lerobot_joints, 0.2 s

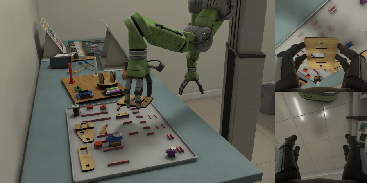R joints 92 -14 25 45 162 66 62, 70 -458 601, 0 0 -100, 99 13 0, 126, tips 18 -74 147, 18 74 147, -18 74 147, -18 -74 147. L joints 43 -18 55 75 123 143 -28, 357 460 931, 1 2 -100, 30 95 2, 83, tips 18 50 147, 18 -49 147, -18 -49 147, -18 50 147. Torso joints 788. Base. Camera 284 1371 1314, 8 -93 -36, -100 -7 -3
{"right_j1.pos": 92.3, "right_j2.pos": -13.6, "right_j3.pos": 24.6, "right_j4.pos": 45.0, "right_j5.pos": 162.1, "right_j6.pos": 65.8, "right_j7.pos": 62.2, "right_grip.pos": 100, "right_thumb_x.pos": 18.4, "right_thumb_y.pos": -73.9, "right_thumb_z.pos": 146.7, "right_index_x.pos": 18.4, "right_index_y.pos": 73.7, "right_index_z.pos": 146.7, "right_middle_x.pos": -18.4, "right_middle_y.pos": 73.7, "right_middle_z.pos": 146.7, "right_ring_x.pos": -18.4, "right_ring_y.pos": -73.7, "right_ring_z.pos": 146.7, "left_j1.pos": 43.2, "left_j2.pos": -17.8, "left_j3.pos": 55.1, "left_j4.pos": 74.6, "left_j5.pos": 122.9, "left_j6.pos": 143.4, "left_j7.pos": -27.7, "left_grip.pos": 65, "left_thumb_x.pos": 18.3, "left_thumb_y.pos": 49.6, "left_thumb_z.pos": 146.6, "left_index_x.pos": 18.4, "left_index_y.pos": -48.9, "left_index_z.pos": 146.6, "left_middle_x.pos": -18.4, "left_middle_y.pos": -48.6, "left_middle_z.pos": 146.6, "left_ring_x.pos": -18.4, "left_ring_y.pos": 49.8, "left_ring_z.pos": 146.5, "t1.pos": 788.5, "forward.pos": 0.0, "left.pos": 0.0, "turn_left.pos": 0.0}

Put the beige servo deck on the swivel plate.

{"right_j1.pos": 92.3, "right_j2.pos": -13.6, "right_j3.pos": 24.6, "right_j4.pos": 45.0, "right_j5.pos": 162.1, "right_j6.pos": 65.8, "right_j7.pos": 62.2, "right_grip.pos": 100, "right_thumb_x.pos": 18.4, "right_thumb_y.pos": -73.8, "right_thumb_z.pos": 146.7, "right_index_x.pos": 18.4, "right_index_y.pos": 73.6, "right_index_z.pos": 146.7, "right_middle_x.pos": -18.4, "right_middle_y.pos": 73.6, "right_middle_z.pos": 146.7, "right_ring_x.pos": -18.4, "right_ring_y.pos": -73.6, "right_ring_z.pos": 146.7, "left_j1.pos": 39.9, "left_j2.pos": -18.0, "left_j3.pos": 59.3, "left_j4.pos": 72.4, "left_j5.pos": 119.7, "left_j6.pos": 147.5, "left_j7.pos": -30.6, "left_grip.pos": 54, "left_thumb_x.pos": 18.3, "left_thumb_y.pos": 35.6, "left_thumb_z.pos": 145.9, "left_index_x.pos": 18.4, "left_index_y.pos": -25.3, "left_index_z.pos": 144.6, "left_middle_x.pos": -18.4, "left_middle_y.pos": -25.0, "left_middle_z.pos": 144.5, "left_ring_x.pos": -18.4, "left_ring_y.pos": 25.1, "left_ring_z.pos": 144.5, "t1.pos": 788.5, "forward.pos": 0.0, "left.pos": 0.1, "turn_left.pos": 0.0}
